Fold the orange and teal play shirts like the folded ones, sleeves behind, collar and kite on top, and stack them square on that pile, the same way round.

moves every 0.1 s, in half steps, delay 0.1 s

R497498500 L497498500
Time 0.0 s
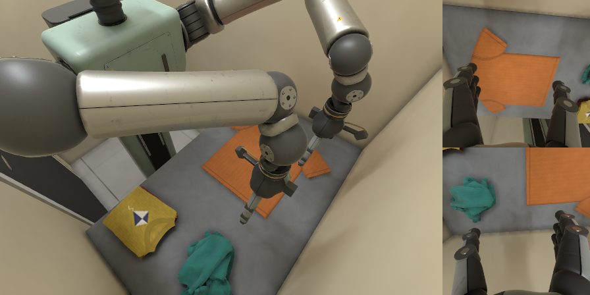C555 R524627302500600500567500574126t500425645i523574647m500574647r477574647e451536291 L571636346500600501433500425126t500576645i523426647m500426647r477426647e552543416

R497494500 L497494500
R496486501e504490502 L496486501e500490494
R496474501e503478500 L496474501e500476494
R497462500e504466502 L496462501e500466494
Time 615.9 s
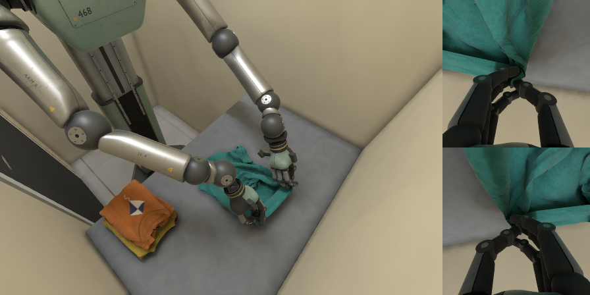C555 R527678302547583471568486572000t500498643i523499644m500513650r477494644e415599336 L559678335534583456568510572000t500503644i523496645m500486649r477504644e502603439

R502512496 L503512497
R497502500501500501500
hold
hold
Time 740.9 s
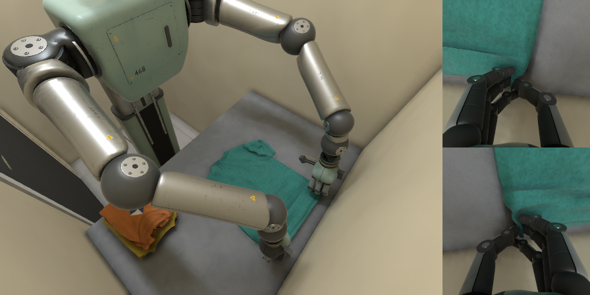C555 R541686279522597490569492572000t500498644i523513644m500515649r477492643e458584293 L590687332512597480569507572000t500503644i523489645m500487648r477503644e555581408

R500498500 L502498499499500498500
R502496496499500498500 L505498496497500497500
R503496495497500497500 L506498495497500497500
R505498493496502495500 L505498493496500498500
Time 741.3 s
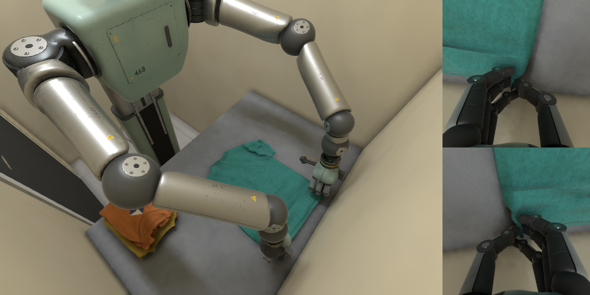C555 R541686278522597489569492572000t500498644i523513644m500515649r477492643e458584294 L591687332513597479569507572000t500503644i523489645m500487648r477503644e555582408

R503498495498502494500 L503496495495498497500
R500498497499500496500 L503496497496498495500
R499498498497500497500 L497494497
L492492496500500497500
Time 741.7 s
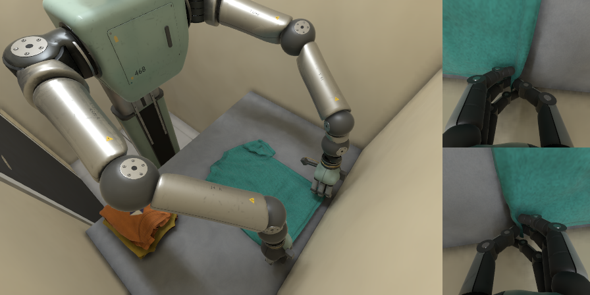C555 R543686277525596488569491572000t500498644i523513644m500515649r477492643e457584293 L593687330515596476569507572000t500503644i523489645m500487648r477503644e555582409

R496498501500500497500 L488486492500500494500
L483480489
L476474484500500497500
L473472481502500496500
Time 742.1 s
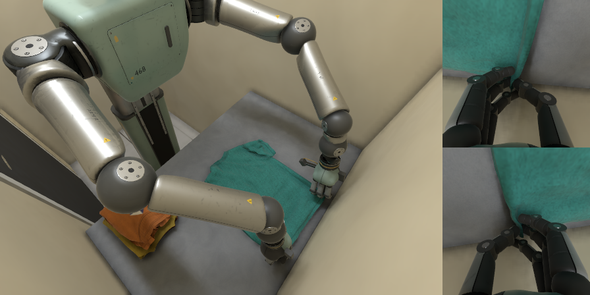C555 R542686277527596487569491572000t500498644i523513644m500515649r477492643e456584292 L591685328518596476569505572000t500503644i523489645m500487648r477503644e555580409

R497498503499500498500 L472476479502500496500
R498498501500500497500 L471480478502500496500
L472486479
L475492482500500497500e488498476
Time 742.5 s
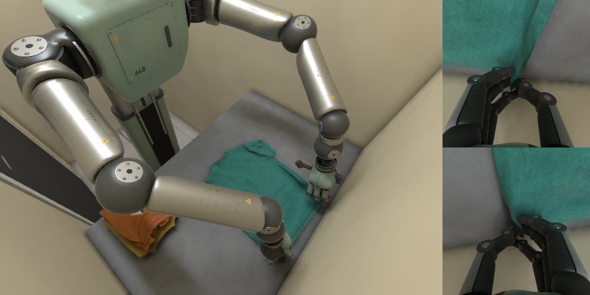C555 R543686277527595487569490572000t500498644i523513644m500515649r477492643e455584291 L585680323520595477569503572000t500503644i523489645m500487648r477503644e554578406

R497498503499500498500 L476498484502500496500e484498472
L476502484500500494500
R496498501500500497500 L474506485500500494500
L474508488502500496500
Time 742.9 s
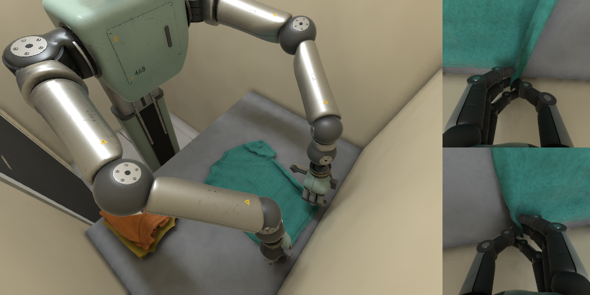C555 R543686277528595487569490572000t500498644i523513644m500515649r477492643e455584291 L581679319523595478569500572000t500503644i523489645m500487648r477503644e552577402

L474508488502500496500
L474512488502500496500
L477514488
R498498501500500497500 L478514490500500497500
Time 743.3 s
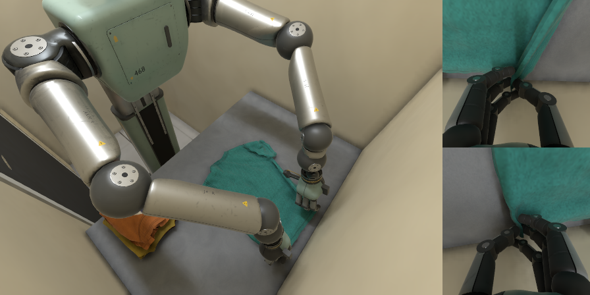C555 R542686277529595487568489572000t500498644i523513644m500515649r477492643e454584290 L575682316526594479569497572000t500503644i523489645m500487648r477503644e549579398

L479512491500500497500
L481512493500500497500
hold
L496502501
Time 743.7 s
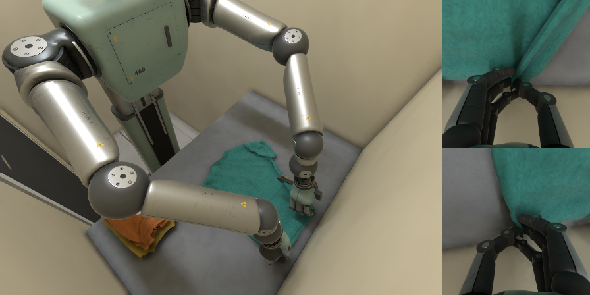C555 R542686277530594487568488572000t500498644i523513644m500515649r477492643e453584290 L571685314528594480569495572000t500503644i523489645m500487648r477503644e547581394

hold
hold
hold
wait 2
L494498502502500499500
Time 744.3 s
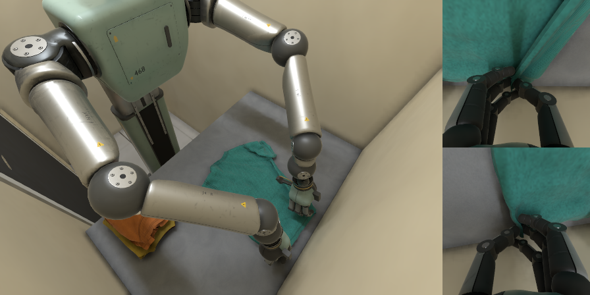C555 R542686276530594487568488572000t500498644i523513644m500515649r477492643e453584290 L571686313528594479569495572000t500503644i523489645m500487648r477503644e546582394

L488500502504498499500
L483500501504498499500
L480502501504498499500
L480502501504496499500
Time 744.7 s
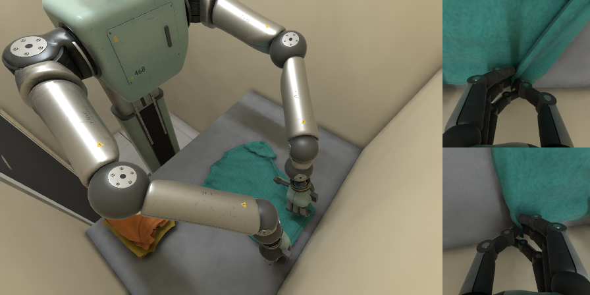C555 R542686276530594487568488572000t500498644i523513644m500515649r477492643e453584290 L568686313529594482568493573000t500503644i523489645m500487648r477503644e545582392

L481502503507496499500
L484502503
L484502503504498499500
hold
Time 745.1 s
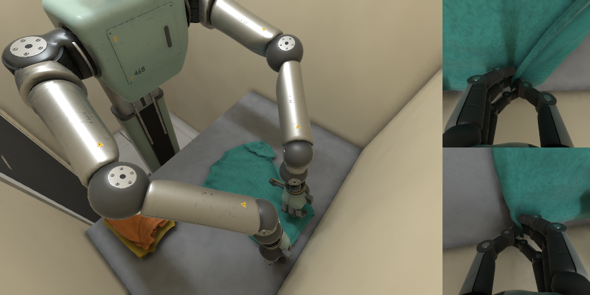C555 R542686276530594487568488572000t500498644i523513644m500515649r477492643e453584290 L565687313530595487567490574000t500503644i523489645m500487648r477503644e542583389

hold
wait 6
Lt500490495m500513495r500499500
Lt500501498i500497501m500506497r500491502
L497498503498500501500t500513501i500494502m500497498r500481503
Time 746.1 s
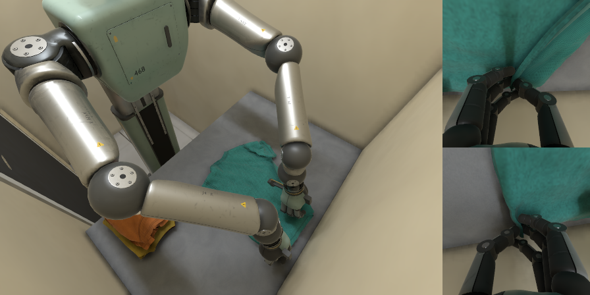C555 R542686276530594487568488572000t500498644i523513644m500515649r477492643e453584290 L564687313530595487566489574000t500503644i523489645m500487648r477502644e541583388

Lt500518501i500493502m500494498r500481502
L497498500t500518502m500493499r500485502
Lt500511501m500495500r500492501
L494498500t500504500
